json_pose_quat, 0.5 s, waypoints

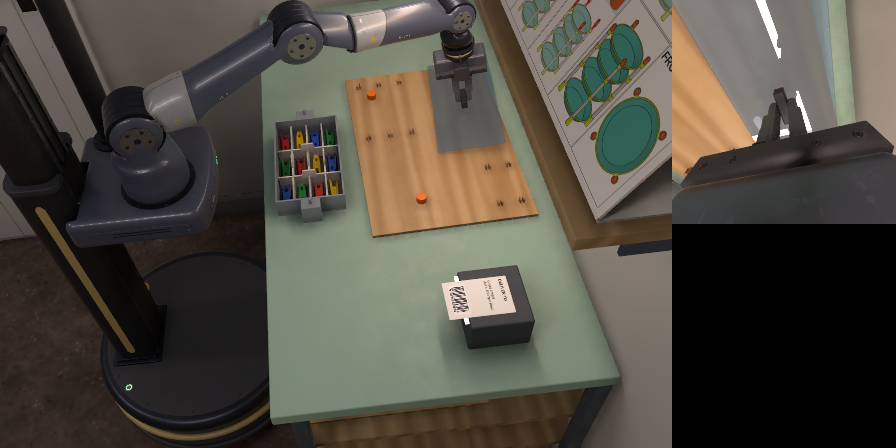R 758 154 891, 14 -1 -99, 99 -8 14, 14. Base. Camera 458 -1029 1922, -1 63 -77, 99 -8 -8
{"arm": {"position": [0.758, 0.154, 0.891], "rotation": [0.050, 0.733, 0.676, 0.050], "gripper": 0.014}, "base": [0.000, 0.000, 0.000]}

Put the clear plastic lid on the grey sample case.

{"arm": {"position": [0.693, 0.129, 0.948], "rotation": [0.050, 0.733, 0.676, 0.052], "gripper": 0.010}}
